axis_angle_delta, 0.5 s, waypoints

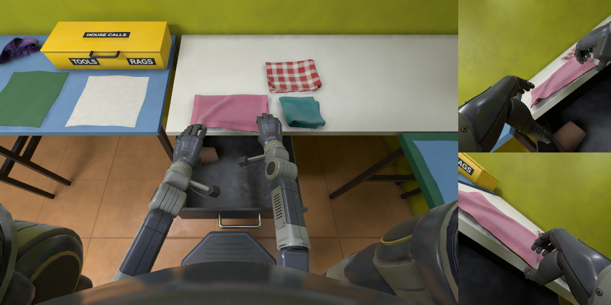R 531 -116 802, 57 4 -82, 82 6 57, 40, tips 15 20 124, 21 75 125, 4 75 125, -12 75 122, -27 77 109. L 431 92 852, 56 -10 -82, -81 14 -57, 96, tips 15 12 123, 21 -104 125, 4 -106 125, -13 -107 122, -27 -101 104. Base. Head 0 62. Camera 96 0 1444, 47 0 -88, 0 -100 0

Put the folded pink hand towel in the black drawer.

right position: 0.1 0.1 -2.1; rotation: 0.70 -0.69 0.20 0.2; thumb: 0.0 0.0 0.0; index: 0.0 0.0 0.0; middle: 0.0 0.0 0.0; ring: 0.0 0.0 0.0; little: 0.0 0.0 0.0
left position: 0.0 0.0 0.0; thumb: 0.0 0.0 0.0; index: 0.0 -0.1 -0.1; middle: 0.0 0.0 0.0; ring: 0.0 0.1 0.0; little: -0.1 -0.3 -0.2
base: 0.0 0.0 0.0
head: 0.0 -0.1
